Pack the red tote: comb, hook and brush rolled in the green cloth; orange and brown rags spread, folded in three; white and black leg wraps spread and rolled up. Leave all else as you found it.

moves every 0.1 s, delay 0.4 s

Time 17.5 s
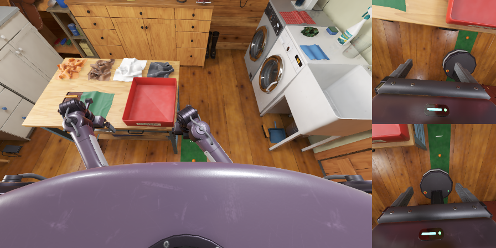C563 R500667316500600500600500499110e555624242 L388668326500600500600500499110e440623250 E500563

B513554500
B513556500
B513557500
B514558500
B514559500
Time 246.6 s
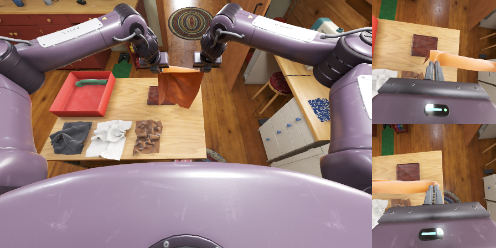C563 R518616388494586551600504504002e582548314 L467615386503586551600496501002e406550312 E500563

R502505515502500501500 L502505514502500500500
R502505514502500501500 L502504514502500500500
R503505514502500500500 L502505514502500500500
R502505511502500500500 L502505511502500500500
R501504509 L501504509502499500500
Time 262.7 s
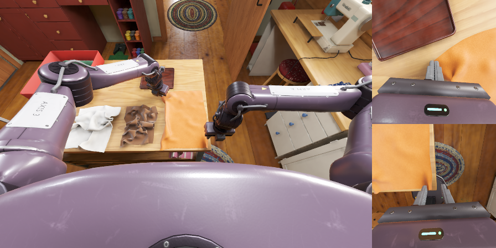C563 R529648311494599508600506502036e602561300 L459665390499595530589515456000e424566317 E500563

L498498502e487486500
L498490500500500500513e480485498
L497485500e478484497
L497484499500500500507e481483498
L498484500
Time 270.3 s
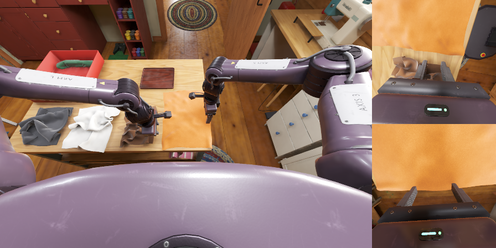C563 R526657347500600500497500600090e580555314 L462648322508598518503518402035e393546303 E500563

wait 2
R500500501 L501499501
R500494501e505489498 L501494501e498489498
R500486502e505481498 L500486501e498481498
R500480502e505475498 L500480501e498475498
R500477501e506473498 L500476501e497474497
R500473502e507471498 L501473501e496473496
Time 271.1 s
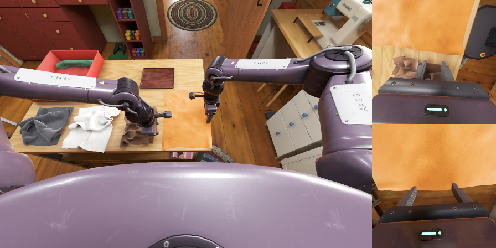C563 R526657347500600500497500600090e580555314 L462648322508598518504518402035e393546303 E500563

R501479502e506476498 L501479501e497478497
R501482502e506477498 L500482502e497479497
R500485502e505480498 L500485502e497481497
R499486502e505480498 L501485501e498481498
R500490501e504482498 L500489501e498483499
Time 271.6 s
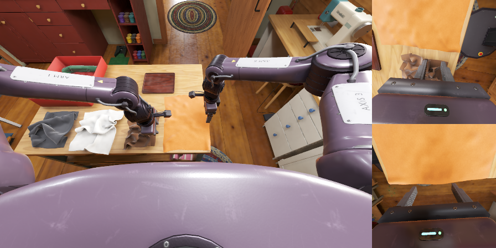C563 R526655347500600500497500600090e580554315 L462646322508598518503518402035e392544303 E500563

Re505488498 L500496501e499488499
R500501502 Le498494498
hold
hold
hold
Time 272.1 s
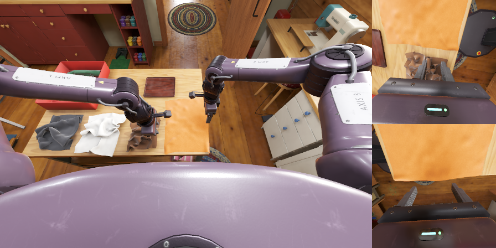C563 R526657348500600500497500600090e580555315 L462648322508598518504518402035e393545303 E500563

R501503496500500500496 L502505499499500500500
R501507489500500500493 L504509497498500501500
R500511483 L506514494497500501500
R500513479500500500493 L507518493497500501500
R499513477500501500493 L508519492497500502500
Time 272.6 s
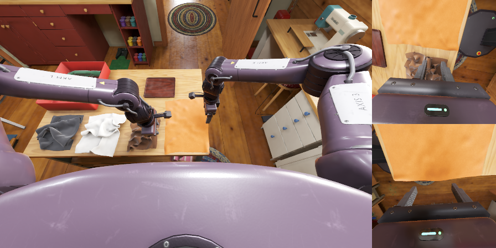C563 R526657347500600500497500600090e580555314 L463649322508598517504517402035e393545303 E500563

R499513476 L508519491497500502497
R500514476500500500493 L507519492497500501500
R500514476 L507519492496500501500
R499513476499500500493 L508519491496500501500
R499513477 L508519492497500501500
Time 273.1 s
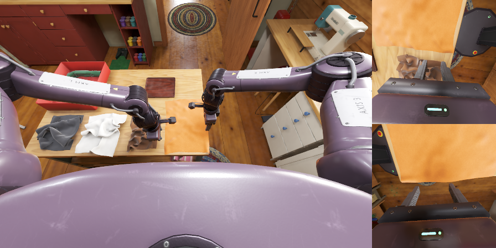C563 R525663334500600500498500600076e584559313 L466657317505599512503512401035e399551308 E500563

R499514477500500500493 L507519492497500502500
R499514476e504505497 L507519492496500502500
R500513476500500500493 L507519491496500501500e513509505
R499513477 L507518492497500501500
R499511481500500500493 L506515494498500501500
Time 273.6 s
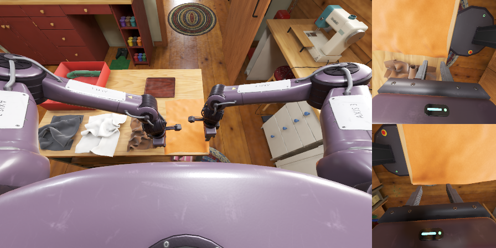C563 R525670321500600500498500600055e587564311 L470667312503600506503506400032e406558312 E500563

R499508487 L504512495498500501500
R500508494499500500493 L502510498
R500509499 L500509501
R500510501500500500496 L499509502
R500510502 L500509501
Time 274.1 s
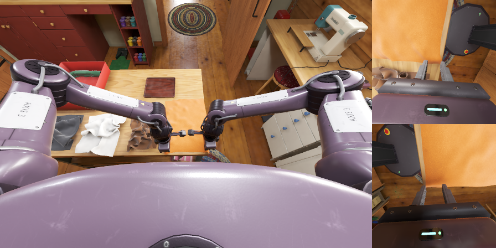C563 R524675309500600501498499600041e587567309 L473675307500600500503500400032e413563314 E500563

R500509502 L500509501
R500509501 L500509501
R500509501 L500510501
R500510501 L500510501
R499510501 L500510501
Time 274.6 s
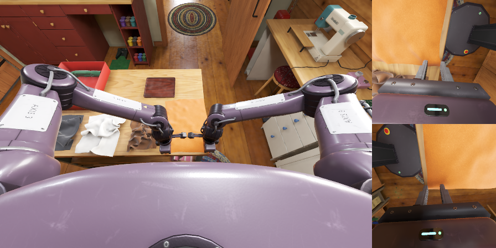C563 R525679309500600500498500600030e586570309 L473679307500600500503500400032e414566314 E500563

R499510501 L500510501
R500510502 L500510501
R501510501 L500510502
R500510501 L500510501
R500509501 L500509501
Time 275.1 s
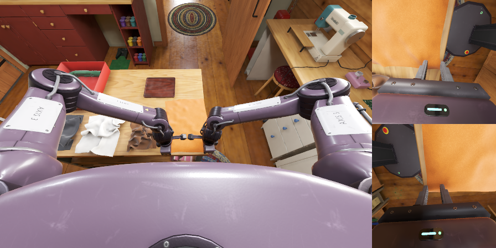C563 R524684308500600500498500600030e585573309 L473684307500600500503500400032e415569314 E500563

R500506501 L500506501
R500503501500500500494 L500503501500500500493
R500503502 L500503502
R500503502500500500493
R500503503500500500504 L500502503500500500504
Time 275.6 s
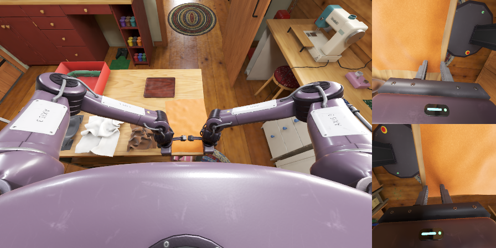C563 R525688309500600500498500600030e584575308 L473688307500600500503500400032e416571313 E500563

R500503504500500500504 L500503503500500500504
R500503504500500500493 L500503504500500500493
hold
R500503503 L500503503500500500493
R500503504500500500493 L499502503
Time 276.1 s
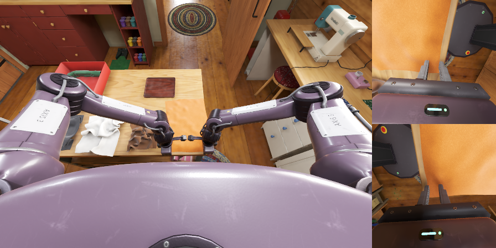C563 R525688309500600500498500600024e584575309 L474688308500600500503500400025e416571313 E500563

Re499497501 L499502504500500500495
R500503504500500499496 L500503504
L500503503500500500497
R500503504500500500497
L500503503
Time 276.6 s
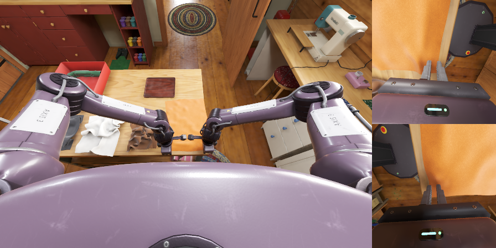C563 R525688310500600500498500600012e584574309 L473688309500600500503500400008e416571313 E500563

R500503504
hold
hold
hold
hold
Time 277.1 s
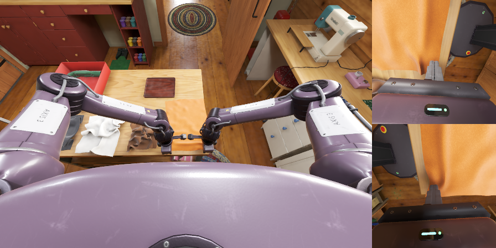C563 R525688311500600500498500600000e583574310 L474688309501600500503500400000e416571314 E500563

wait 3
R500497501 L499497501
R500492500500500500540 L499491500500500500540
R500490499500500500540 L500490499500500500540
R500492498500500500540 L501493498500500500540
R500496499500500500540 L501497499500500500540
R500500501500500500540 L500500500500500500533
R500502502500500500533
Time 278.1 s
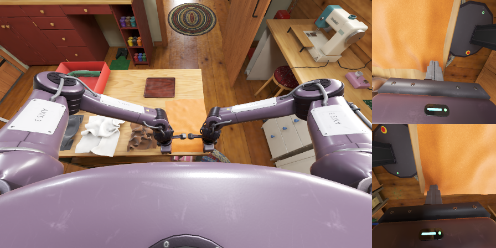C563 R525685310500600500498500600000e584572309 L473685309501600500503500400000e415569313 E500563

hold
hold
hold
hold
hold
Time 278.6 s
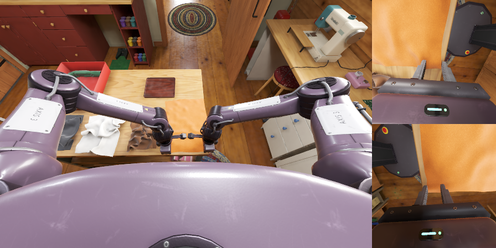C563 R525683310500600500498500600044e585572309 L473683308501600500503500400044e414569313 E500563

R499505498499500500500 L500505499499500501500
R499508496 L500508498
R499509497 L500509499
R500510500 L500509500
R500510501 L500510501
R500509501 L500510501
R500506501
